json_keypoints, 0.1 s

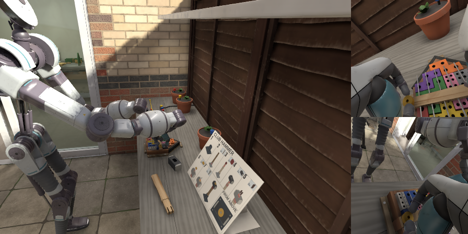R 715 -80 829, 1 2 -100, -69 72 0, 8, tips 24 36 133, 26 76 135, 9 54 93. L 717 89 827, 0 -1 -100, -96 -26 1, 10, tips 24 -35 133, 26 -77 135, 9 -54 93. Base. Camera 569 -1225 1571, 19 89 -42, 98 -20 2
{"right": {"points": [713.8, -82.4, 949.0, 724.9, -90.5, 828.9, 705.4, -70.2, 829.1], "thumb": [24.1, 36.3, 133.1], "index": [26.4, 76.1, 135.3], "middle": [8.9, 53.8, 92.6]}, "left": {"points": [716.8, 90.4, 946.8, 702.0, 84.7, 826.9, 731.1, 92.6, 826.7], "thumb": [24.0, -35.2, 132.9], "index": [26.3, -77.0, 135.1], "middle": [8.8, -54.5, 92.5]}, "base": [0.0, 0.0, 0.000]}

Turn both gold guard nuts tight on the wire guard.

{"right": {"points": [714.2, -85.1, 947.0, 719.1, -95.8, 827.0, 711.0, -73.4, 827.0], "thumb": [25.1, 40.3, 132.1], "index": [27.4, 73.1, 134.3], "middle": [8.9, 53.8, 88.6]}, "left": {"points": [717.2, 89.6, 945.8, 705.0, 91.8, 825.7, 730.4, 88.1, 825.8], "thumb": [24.0, -39.2, 131.9], "index": [26.3, -75.0, 134.1], "middle": [8.8, -53.4, 88.5]}, "base": [0.2, 0.1, 0.000]}
